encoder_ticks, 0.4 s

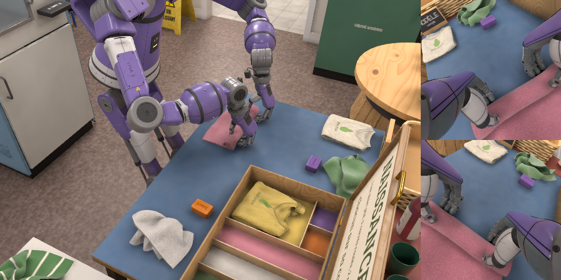R joints 55 31 -61 102 42 -81 57, 401 -56 825, -45 12 -89, 89 8 -44, 29, tips 15 25 124, 21 69 125, 4 70 125, -13 69 122. L joints 75 39 -86 102 54 -67 67, 406 76 825, -45 -12 -88, -89 8 45, 28, tips 15 -26 124, 21 -69 125, 4 -69 125, -12 -69 122. Torso joints 487. Base. Camera 765 -1006 1699, -33 67 -66, 89 45 0
2679,2406,1351,3209,2531,1121,2701,29,15,25,124,21,69,125,4,70,125,-13,69,122,2897,2489,1068,3205,2666,1288,2808,28,15,-26,124,21,-69,125,4,-69,125,-12,-69,122,487,0,0,2048

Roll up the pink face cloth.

2681,2402,1354,3194,2549,1119,2691,0,19,57,113,20,51,119,4,59,122,-13,63,122,2908,2486,1055,3193,2687,1293,2802,0,18,-61,110,20,-48,118,5,-57,121,-12,-64,122,487,0,0,2048
